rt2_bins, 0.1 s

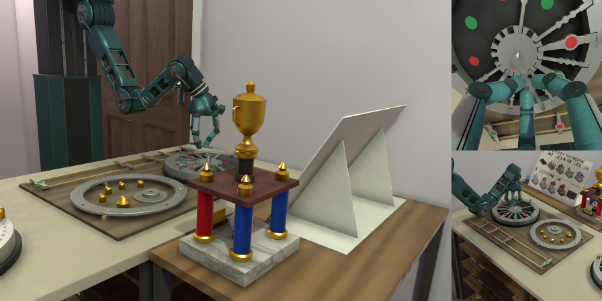R 555 35 99, -1 0 -100, -71 -71 1, 9, tips 0 -12 153, 13 8 153, -11 6 152. Base. Camera 1260 -828 353, -56 79 -24, 81 59 5

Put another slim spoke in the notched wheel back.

0 146 135 127 128 128 135 255 128 128 128 128 128 128 128 128 128 128 128 128
